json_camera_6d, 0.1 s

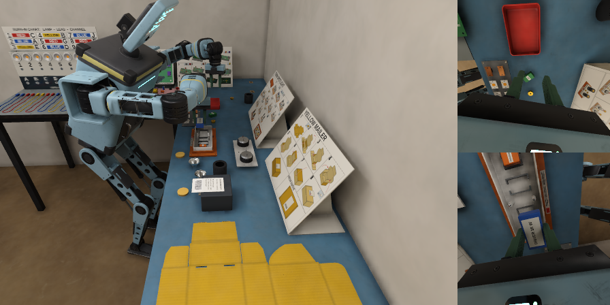R -147 -160 1344, -2 84 55, -100 3 -7, 37. L -77 -402 1584, 0 84 55, 98 11 -18, 38. Base. Camera 700, 1 -84 -55
{"right": {"position": [-0.147, -0.160, 1.344], "rotation": [0.070, 0.547, -0.834, -0.997, 0.026, -0.067], "gripper": 0.037}, "left": {"position": [-0.077, -0.402, 1.584], "rotation": [0.211, -0.536, 0.817, 0.977, 0.114, -0.178], "gripper": 0.038}, "base": [0.000, 0.000, 0.000]}

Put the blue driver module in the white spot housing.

{"right": {"position": [-0.149, -0.139, 1.359], "rotation": [0.071, 0.549, -0.833, -0.997, 0.028, -0.067], "gripper": 0.027}, "left": {"position": [-0.077, -0.402, 1.584], "rotation": [0.211, -0.536, 0.817, 0.977, 0.114, -0.178], "gripper": 0.038}, "base": [0.000, 0.000, 0.000]}
